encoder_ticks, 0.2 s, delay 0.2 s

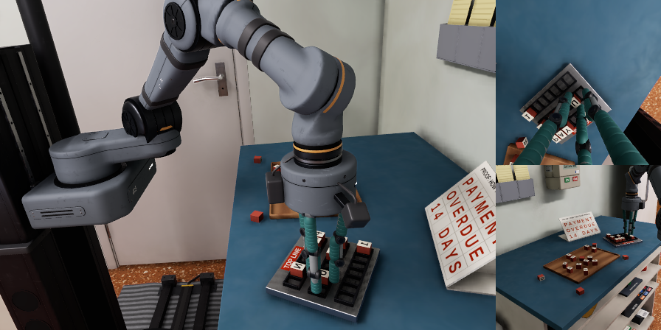R joints -12 57 42 78 -19 70 143, 526 -275 40, 1 1 -100, -46 -89 -1, 26. Torso joints 697. Base. Camera 457 -711 424, -6 92 -39, 100 2 -9
1915,2692,2528,2939,1836,2843,3674,26,697,0,0,2048

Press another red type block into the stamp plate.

1921,2682,2528,2930,1827,2858,3675,41,697,0,0,2048
